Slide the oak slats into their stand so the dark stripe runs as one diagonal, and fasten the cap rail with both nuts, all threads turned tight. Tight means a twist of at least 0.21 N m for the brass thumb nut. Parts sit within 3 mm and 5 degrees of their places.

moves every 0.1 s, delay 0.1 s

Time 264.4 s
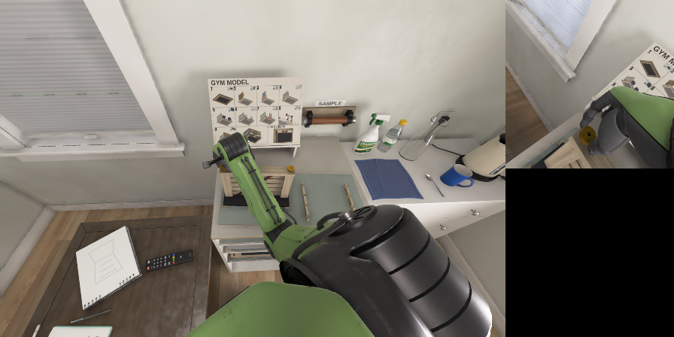C551 R472643365499600501457499590006t502532624i526562625m506545569r490542562e521633293 E467552

Rt510502499i493498499
Rt511503499i494497499
Rt509504499i494496499
Rt508505499
Rt505504499i498496499
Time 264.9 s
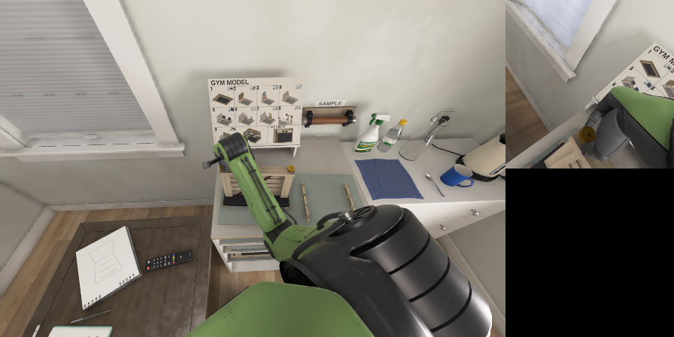C551 R472643365499600501457499590012t512528625i516566626m506545569r490542562e521633293 E467552

Rt503500499i499500499
Rt502496499i500504499
hold
Rt501497500i500503500
hold
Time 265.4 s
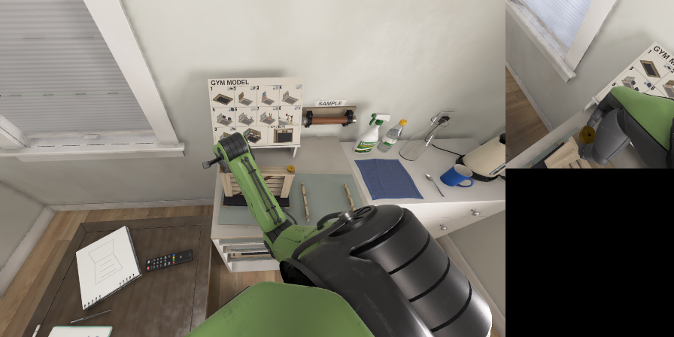C551 R472643365499600501457499590019t515524624i516570625m506545569r490542562e521633293 E467552

hold
hold
Rm500500502r500500501
Rm500499504r500498503
Rr500498503
Rt500504500i499496500m500499503r500498503
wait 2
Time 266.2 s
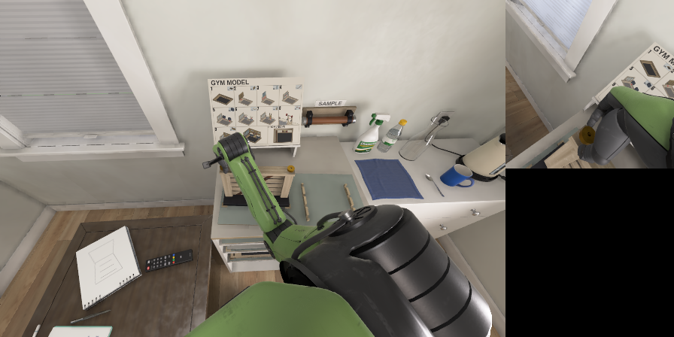C551 R472643365499600501457499590016t515525624i515569625m507543573r490540566e521633293 E467552

Rt500503500i500496500
Rt500499500i501500500
Rt501503499i501496499m500500499r500501499
Rm500500497r500500497
hold
Rt500503500m500500497r500500497
Rm500500497r500501498
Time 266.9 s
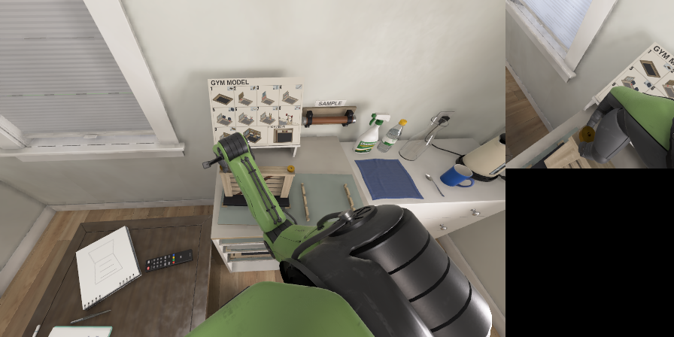C551 R472643365499600501457499590013t515527624i515566625m507543571r490540563e521633293 E467552

Rr500501498
Ri500496499m500501498r500501498
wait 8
Ri500497499m500500501r500500501
Rt500497500i500503500m500500502r500500502
Rt499495500i501505500m500500503r500500503
Rt494496500i505503500m500500503
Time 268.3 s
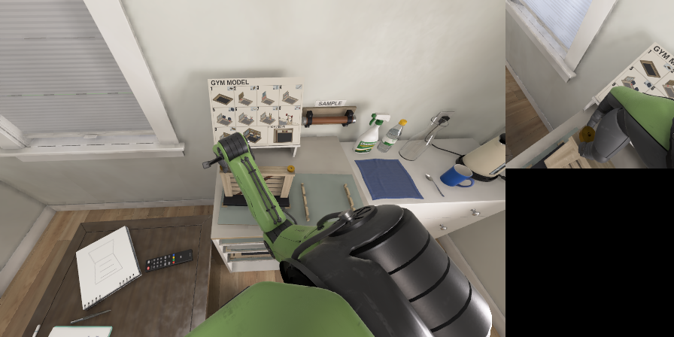C551 R472643365499600501457499590016t515525624i515569625m507544570r490541562e521633293 E467552

Rt488501500i511499500m500500503r500500502
Rt484506500i515494500r500500502
Rt487508500i513493500m500500502
Rt495508500i506493500r500500502
Rt502508499i499493499
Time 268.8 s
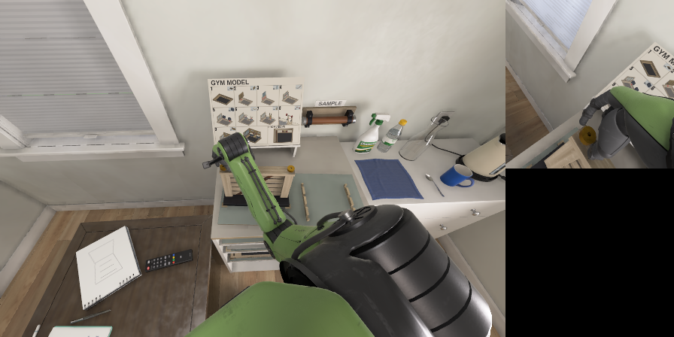C551 R472643365499600501457499590009t497530624i532563625m507544573r490541565e521633293 E467552

Rt505508500i495492499m500501501
Rt506505500r500500501
Rt505503500i496497499
Rt506502500i496498499m500500501
Rt507501500i495499499
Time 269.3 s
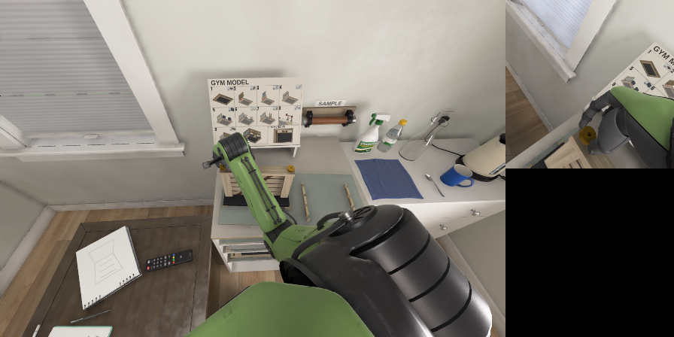C551 R472643365499600501457499590005t500533624i528560625m507545574r490541567e521633293 E467552

Rt509501500i494499499
Rt510501499i493499499
Rt511502499i493498499
Rt510503499i494497499
Rt509504499i495496499
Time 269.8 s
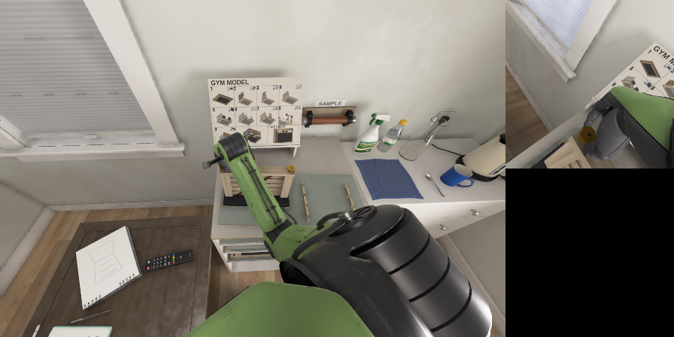C551 R472643365499600501457499590012t510528625i519565625m507545575r490541567e521633293 E467552

Rt505499500i497501500r500500501
Rt503497500i498504500
Rt501495499i499505499
Rt497496499i502504499
Rt491499500i509500500
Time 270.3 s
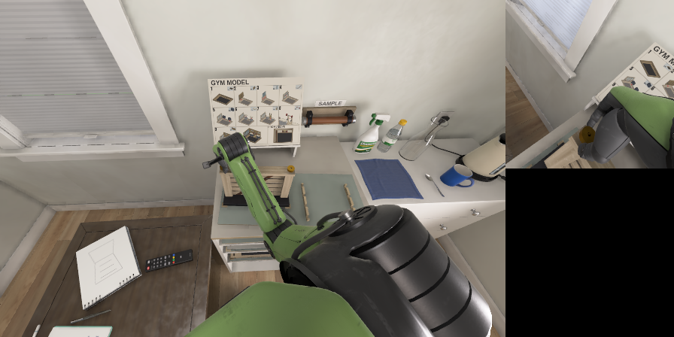C551 R472643365499600501457499590019t514523624i516570625m507545575r490541568e521633293 E467552

Rt485505500i514496500
Rt485508500i515492500
Rt491509500i508492500
Rt499508500i501493500
Rt504508500i496493499
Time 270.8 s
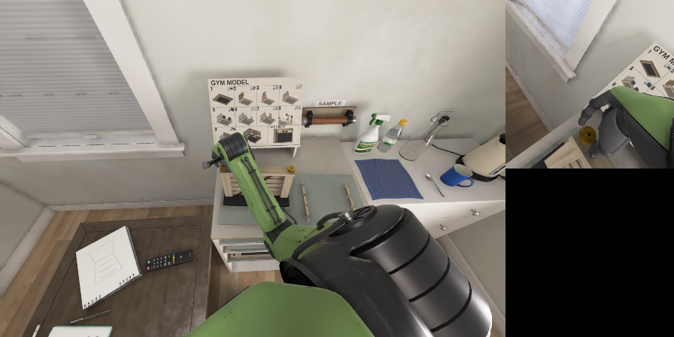C551 R472643365499600501457499590007t497532624i532562625m507545575r490541568e521633293 E467552

Rt506507500i496493499
Rt506503500i497496499
Ri497498499
Rt506501500i495499499
Rt508501500i494499499
